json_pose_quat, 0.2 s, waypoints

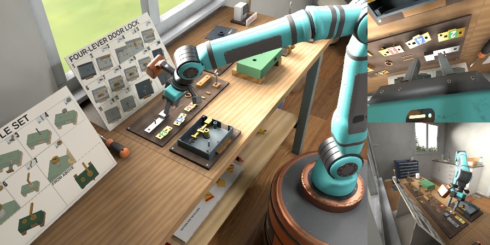R 512 478 929, 35 9 -93, -19 98 2, 46. Camera -285 1117 1737, 57 -50 -65, -69 -72 -5
{"arm": {"position": [0.512, 0.478, 0.929], "rotation": [0.182, -0.090, 0.979, 0.029], "gripper": 0.046}}

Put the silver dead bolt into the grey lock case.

{"arm": {"position": [0.550, 0.483, 0.919], "rotation": [0.176, -0.088, 0.980, 0.015]}}
